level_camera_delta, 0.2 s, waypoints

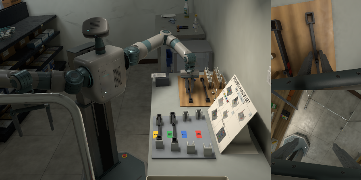R -508 690 979, 0 100 0, -97 0 -26, 128. L 329 944 1718, 0 100 0, -100 0 10, 26. Base. Camera 974, -4 47 88, 100 8 0

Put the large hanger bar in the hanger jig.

R500500500500499500500 L500504499500501500500 B500499499
